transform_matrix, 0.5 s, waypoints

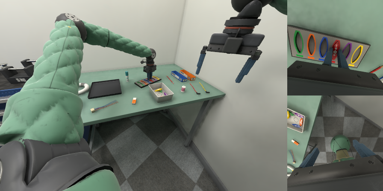R 543 19 283, 0 0 -100, 0 -100 0, 110. L 840 465 27, 0 0 -100, 96 -29 0, 17. Camera 135 52 423, 67 46 -59, 56 -83 0
right matrix: 1.000 0.000 -0.002 0.543 0.000 -1.000 -0.002 0.019 -0.002 0.002 -1.000 0.283; gripper: 0.110
left matrix: 0.294 0.956 0.003 0.840 0.956 -0.294 0.002 0.465 0.002 0.002 -1.000 0.027; gripper: 0.017

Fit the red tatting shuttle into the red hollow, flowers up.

right matrix: 1.000 0.000 -0.003 0.543 0.000 -1.000 -0.003 0.019 -0.003 0.003 -1.000 0.283
left matrix: 0.301 0.954 0.002 0.840 0.954 -0.301 0.001 0.465 0.001 0.002 -1.000 0.031; gripper: 0.028
